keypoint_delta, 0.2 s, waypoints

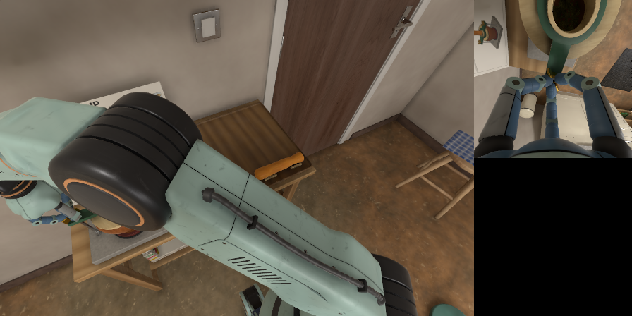R -416 530 203, 0 100 -1, 17 -1 -98, 5, tips 0 -9 142, 11 6 143, -10 2 142. Base. Camera 706, 0 82 58, 100 0 0

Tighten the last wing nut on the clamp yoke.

R501502501525499497475500504t500495502i498499499m501503500 B500500500
